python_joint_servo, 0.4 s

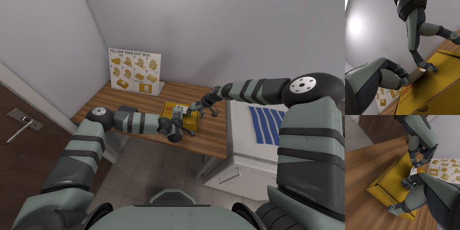R joints 121 21 26 87 5 -30 -85, 554 -141 90, 2 -14 -99, 26 96 -13, 63, tips 13 1 105, 18 77 105, 3 77 105, -11 77 102. L joints 86 12 75 105 38 84 -39, 556 -42 121, 64 -6 -77, -76 8 -64, 0, tips 12 -35 104, 19 -42 104, 6 -44 104, -9 -36 47. Torso joints 759. Base. Head 0 52. Camera 131 -1 635, 62 0 -79, 0 -100 0
right.servo_j([2.111, 0.373, 0.455, 1.516, 0.089, -0.516, -1.482])
right.gripper.move(0.063)
right.move_thumb(0.013, 0.001, 0.105)
right.move_index(0.018, 0.077, 0.105)
right.move_middle(0.003, 0.077, 0.105)
right.move_ring(-0.011, 0.077, 0.102)
left.servo_j([1.495, 0.217, 1.307, 1.828, 0.656, 1.463, -0.679])
left.gripper.move(0.000)
left.move_thumb(0.012, -0.035, 0.104)
left.move_index(0.019, -0.042, 0.104)
left.move_middle(0.006, -0.044, 0.104)
left.move_ring(-0.009, -0.036, 0.047)
torso.move(0.759)
base.move(0.000, 0.000, 0.000)
head.move(-0.001, 0.900)

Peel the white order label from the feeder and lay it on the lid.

right.servo_j([2.102, 0.372, 0.453, 1.509, 0.087, -0.517, -1.485])
right.move_middle(0.003, 0.078, 0.106)
right.move_ring(-0.010, 0.077, 0.103)
left.servo_j([1.486, 0.233, 1.365, 1.832, 0.682, 1.452, -0.710])
left.move_thumb(0.014, -0.048, 0.099)
left.move_index(0.018, -0.035, 0.101)
left.move_middle(0.005, -0.039, 0.102)
left.move_ring(-0.009, -0.036, 0.048)
head.move(-0.002, 0.897)
